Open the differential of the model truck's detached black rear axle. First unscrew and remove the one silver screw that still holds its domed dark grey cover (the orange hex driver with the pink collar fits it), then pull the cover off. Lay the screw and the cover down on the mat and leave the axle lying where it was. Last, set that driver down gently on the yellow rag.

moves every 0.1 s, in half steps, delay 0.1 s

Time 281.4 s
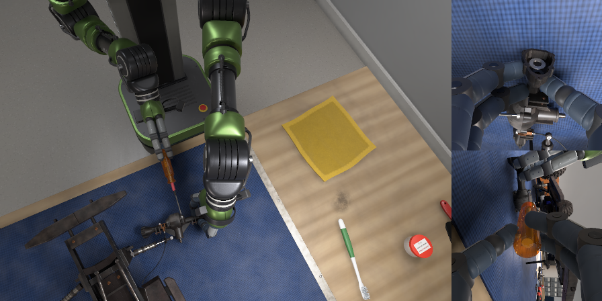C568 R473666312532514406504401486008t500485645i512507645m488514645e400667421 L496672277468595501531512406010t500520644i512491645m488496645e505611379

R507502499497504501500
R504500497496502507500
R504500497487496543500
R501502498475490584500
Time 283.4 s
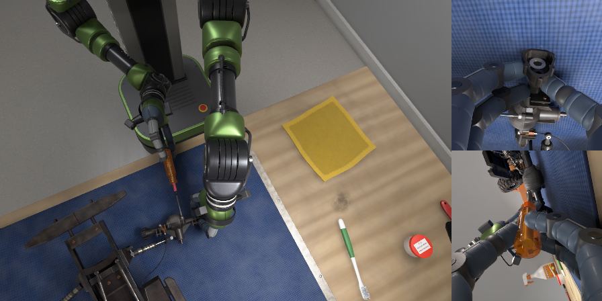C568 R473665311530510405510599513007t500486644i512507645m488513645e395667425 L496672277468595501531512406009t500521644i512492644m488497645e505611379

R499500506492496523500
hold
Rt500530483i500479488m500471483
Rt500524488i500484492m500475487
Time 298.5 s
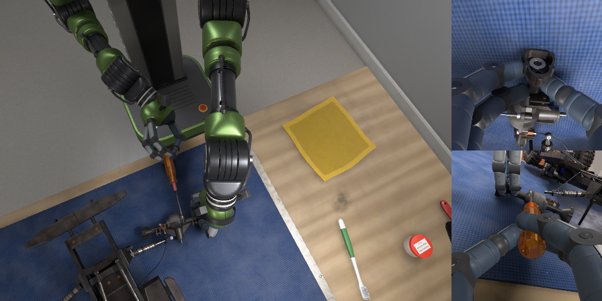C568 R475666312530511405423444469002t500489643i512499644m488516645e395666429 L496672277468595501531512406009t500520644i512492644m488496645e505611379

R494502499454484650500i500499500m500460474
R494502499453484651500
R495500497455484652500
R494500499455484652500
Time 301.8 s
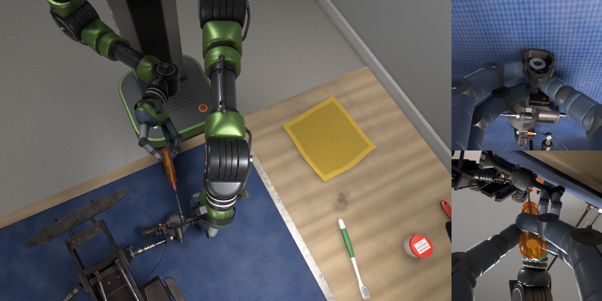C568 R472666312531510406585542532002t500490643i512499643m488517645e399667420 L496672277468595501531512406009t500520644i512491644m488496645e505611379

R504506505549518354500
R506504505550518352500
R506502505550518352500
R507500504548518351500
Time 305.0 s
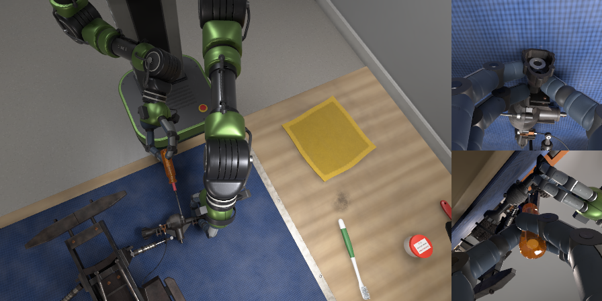C568 R473668312531511406582446521002t500490643i512499644m488517645e402667418 L496672277468595501531512406009t500520644i512491644m488497645e505611379

R498492499452484653500
R498492499450484652500
R500492500450484652500
R502490501450482652500
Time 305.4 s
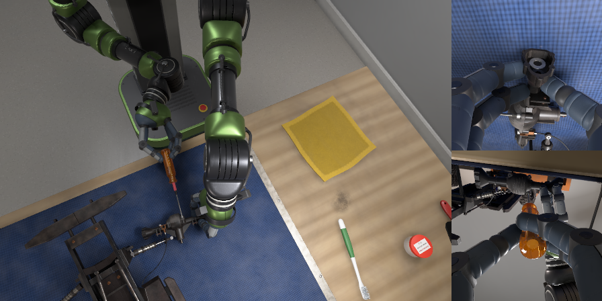C568 R473667311531512406589531533002t500490643i512499644m488517645e400667419 L496672277468595501531512406009t500520644i512491644m488497645e505611379

R504492502452482653500
R504494502452482653500
R504496502456484642500
R503498504468490601500
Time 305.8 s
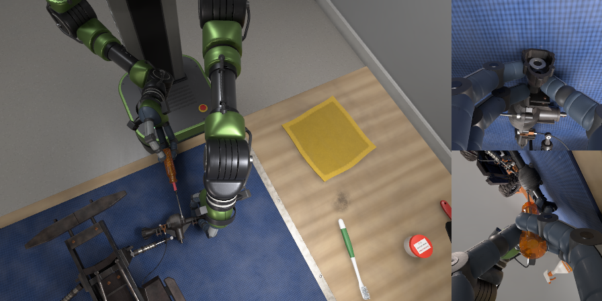C568 R473665311531512406540589524001t500490643i512499644m488517645e396667424 L496672277468595501531512406009t500520644i512491644m488497645e505611379

R499500506482494556500 Lt500465480i500532479
hold
hold
hold
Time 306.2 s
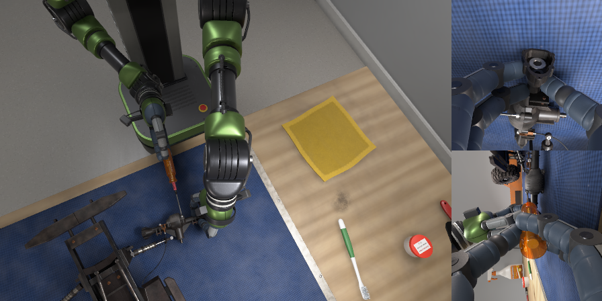C568 R473665312530512405488599509001t500490643i512499644m488517645e394666427 L496672277468595501531512406009t500520644i512491645m488496645e505611379

Rt500524487i500503501m500463477
Rt500519491i500507503m500466481
Ri500506503
R501498503509504471500
R499498502521510425500
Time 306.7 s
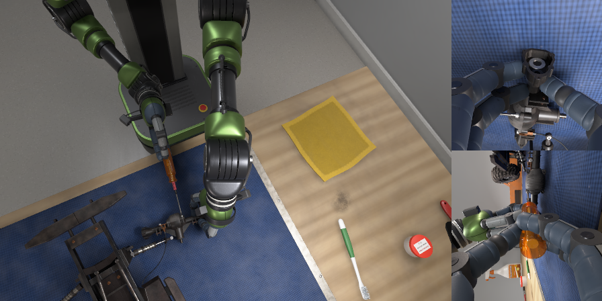C568 R473665312530512405486599508002t500489643i512500644m488517645e393666428 L496672277468595501531512406009t500520644i512491645m488496646e505611379

R497502501535514385500
R496506503542518362500
R496508503546518355500t500523488i500502501m500464478
R498510504547520353500t500526485i500499499m500461475
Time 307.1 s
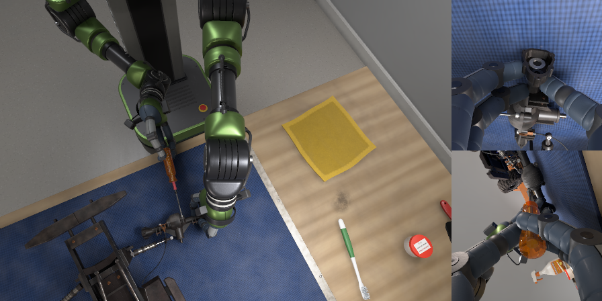C568 R473665312531511406538590523002t500489644i512500644m488517645e396667424 L496672277468595501531512406009t500520644i512491645m488496646e505611379

R501508503547520353500t500529482i500496498m500459473
R503508504549518354500
R504506505549518354500i500497499
R504506505548518351500 Lt500466481m500522487
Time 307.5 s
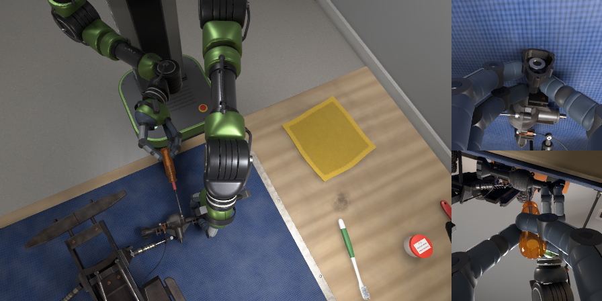C568 R472666312531510405592523532001t500490643i512499643m488517645e400667419 L496672277468595501531512406009t500520644i512491645m488496646e505611379

R506504505548518351500
R507502504548518351500
R507500504547516353500
R507500504547516353500
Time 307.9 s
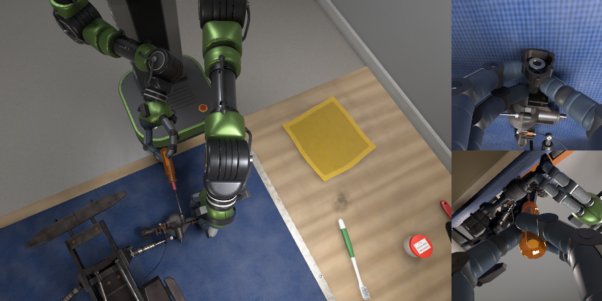C568 R473667312530510405577439518001t500490643i512499644m488517645e402667419 L496672277468595501531512406009t500520644i512491645m488496646e505611379

R506498505548516351500t500524487i500503501m500462477
R507496504548516351500t500522488i500505502m500463478
R507494504546516350500t500525485i500501500m500461475
R505492503546516350500t500529482i500497499m500459473
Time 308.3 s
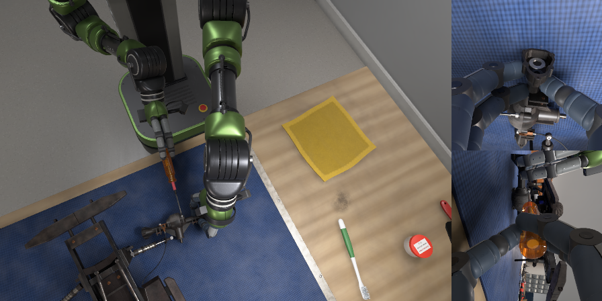C568 R474667313529510405506401491002t500490643i512499644m488517645e399667422 L496672277468595501531512406009t500520644i512491645m488496646e505611379

R503492504546516350500
R501490503546516350500i500498499
R499492502542514358500
R497490501538514371500
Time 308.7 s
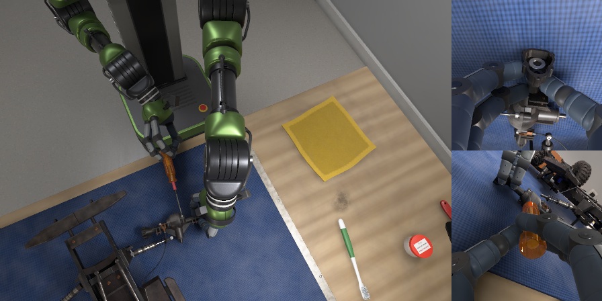C568 R475667313529511405437427473001t500490643i512499644m488517645e395666428 L496672277468595501531512406009t500520644i512491645m488496646e505611379

R496492500535512385500
R496494498525510416500
R497498496
R501500498496498507500t500527484i500499500m500460474
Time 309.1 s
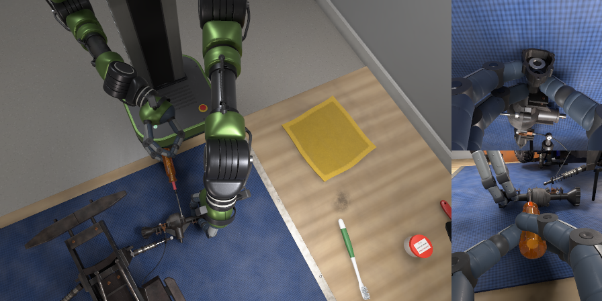C568 R475665313529512405404499470001t500490643i512499643m488517645e394665432 L496672277468595501531512406009t500520644i512491645m488496646e505611379

R504500500481492553500t500522488i500504502m500463478
R506500501470488588500t500523487i500503501m500462477
R504504500463486614500t500527484i500499499m500460474
R500506500459486634500t500529482i500496498m500459473
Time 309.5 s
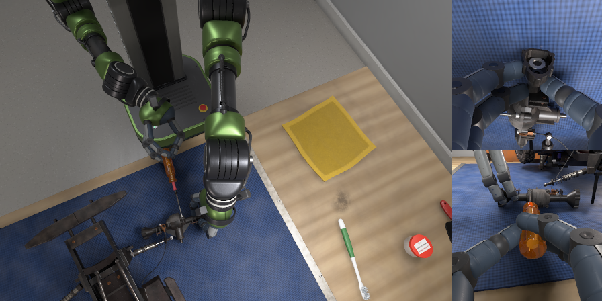C568 R475666312530511405407482468002t500490643i512500644m488517645e394666431 L496672277468595501531512406009t500520644i512491645m488496645e505611379

R496506498456484646500
R494504499454484650500i500497499m500460474
R492502498453484651500
R494500499453484651500
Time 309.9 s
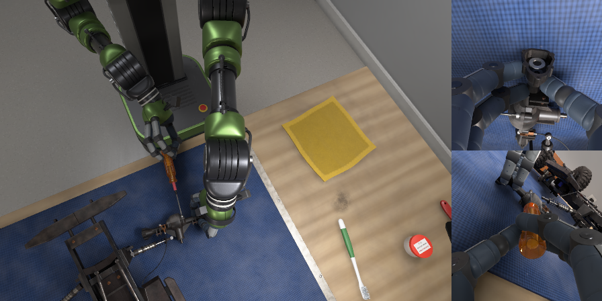C568 R475667312531510405450417475001t500490643i512499643m488517645e396667426 L496672277468595501531512406009t500520644i512491645m488496645e505611379

R492500498454484654500
R492498498454486654500
R492498498452486653500
R494496499453484651500 Lt500466482i500533478m500521488
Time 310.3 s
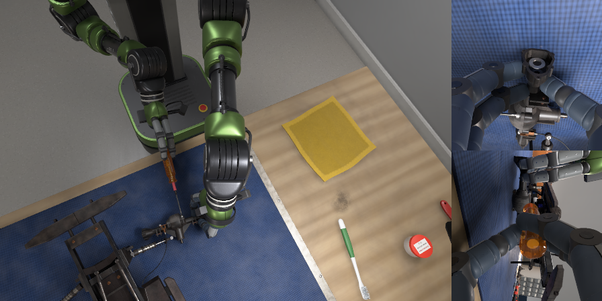C568 R474668312531511406522402496002t500490643i512499644m488517645e400667420 L496672277468595501531512406009t500520644i512491645m488496645e505611379

R494494499453484651500
R494492499452484653500
R496492500452484653500
R497490501452484653500
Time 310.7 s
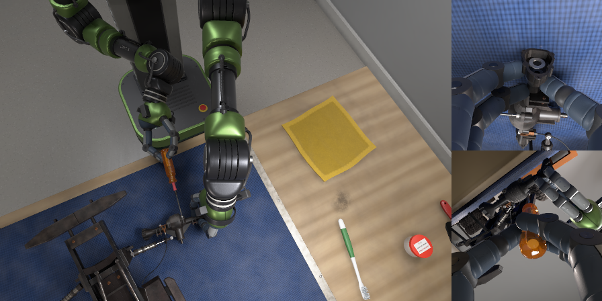C568 R473668312531511406590464525001t500490643i512500644m488517645e402667419 L496672277468595501531512406009t500520644i512491645m488496645e505611379

R498490499452484653500
R500490500450484652500
R502490501450484652500
R504492502450482652500
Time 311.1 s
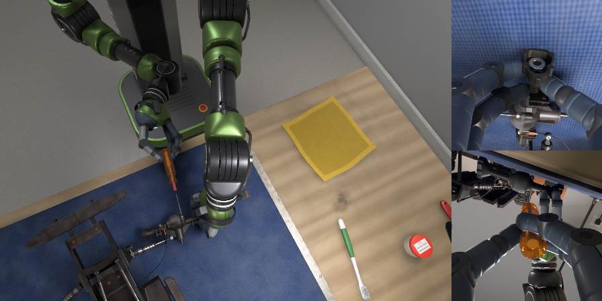C568 R472666311531512406581549533001t500490643i512499644m488517645e399667420 L496672277468595501531512406009t500520644i512491645m488496645e505611379

R504492502452482653500
R503494504454484645500
R502498505465488606500
R499500506480494560500
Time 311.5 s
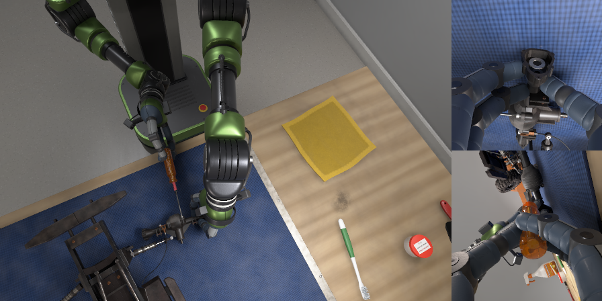C568 R473665311530512406522596519001t500490643i512499644m488517645e395666425 L496672277468595501531512406009t500520644i512491645m488496645e505611379

hold
R500496504
Rt500526485i500499500m500461475
Rt500521489i500504501m500464478
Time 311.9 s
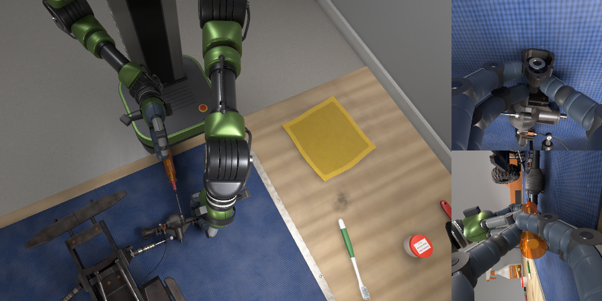C568 R473665312530512405486599508001t500490643i512499644m488517645e393666427 L496672277468595501531512406009t500520644i512491645m488496645e505611379

Rt500518492i500506502m500466481
Ri500505502
R499498502507504474500
R499500502521508430500
R497502501533514389500 Li500533477
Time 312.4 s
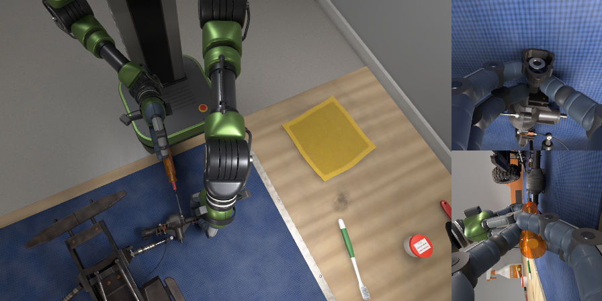C568 R473665312530512405486599508002t500489644i512500644m488517645e393666427 L496672277468595501531512406009t500520644i512491645m488496645e505611379

R497504501543516365500
R497508501545518357500t500522488i500501501m500464478
R498510504547518353500t500526485i500498499m500461475
R501508503547520353500t500529482i500496498m500459473
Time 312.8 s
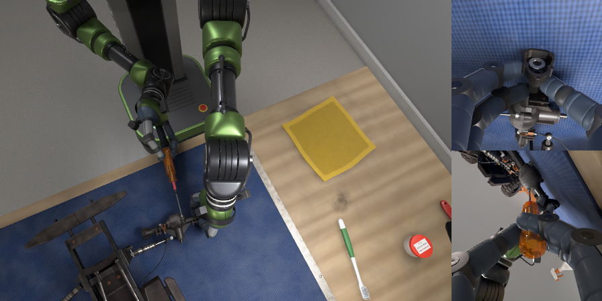C568 R472665312531511406554580527002t500489644i512500644m488517645e397667423 L496672277468595501531512406009t500520644i512491645m488496645e505611379

R503508504550518352500
R504506505550518352500
R504506505549518354500
R506504505547518353500
